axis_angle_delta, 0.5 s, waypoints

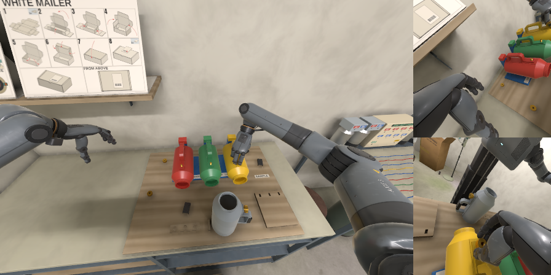R 557 -205 197, 0 1 -100, -78 62 1, 22, tips 16 28 124, 25 65 124, 6 66 124, -13 40 66. L 539 365 337, 0 1 -100, -91 42 0, 87, tips 17 5 123, 28 -98 125, 6 -99 125, -17 -99 121. Base. Head -5 41. Camera 135 -6 724, 75 -6 -66, -9 -100 0

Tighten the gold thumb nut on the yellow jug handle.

right position: -0.1 0.0 -0.1; rotation: -0.02 0.01 -1.00 33.8; gripper: 0.1; thumb: 0.7 4.8 -2.6; index: -0.2 -2.4 -1.0; middle: 0.0 -2.3 -1.2; ring: 0.0 0.0 -0.3
left position: -0.1 -0.1 0.0; gripper: 8.7; thumb: 0.0 0.1 0.1; index: 0.0 0.0 0.0; middle: 0.0 0.0 0.0; ring: 0.0 0.0 0.0
base: 0.0 0.0 0.0
head: 0.1 0.0
